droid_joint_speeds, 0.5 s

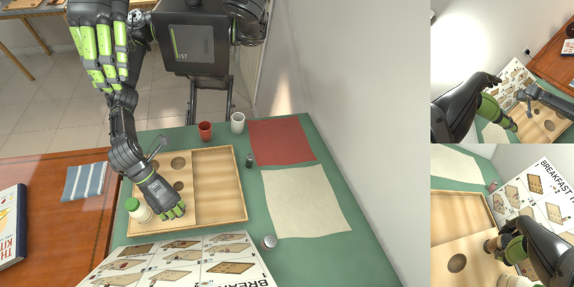R joints 68 1 -45 49 58 -70 -23, 640 23 864, -2 0 -100, 58 81 -1, 34, tips 15 23 124, 22 71 125, 4 73 125, -12 66 122, -28 67 110. L joints 126 -2 -72 46 76 -102 46, 540 -17 1277, 0 0 -100, -100 0 0, 96, tips 15 12 123, 21 -106 124, 4 -106 125, -13 -107 122, -28 -104 102. Torso joints 353. Base. Camera 818 195 1465, -57 -10 -82, -13 99 -3

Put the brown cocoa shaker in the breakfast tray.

[0.00, -0.01, 0.00, -0.02, 0.00, 0.01, -0.01, 0.80, 0.000, 0.000, 0.000, 0.000, 0.000, 0.000, 0.000, 0.000, 0.000, 0.000, 0.000, 0.000, 0.000, 0.000, 0.000, 0.00, 0.00, 0.00, 0.00, 0.00, 0.00, 0.00, 0.00, 0.000, 0.000, 0.000, 0.000, 0.000, 0.000, 0.000, 0.000, 0.000, 0.000, 0.000, 0.000, 0.000, 0.000, 0.000, 0.000, 0.000, 0.000, 0.000]
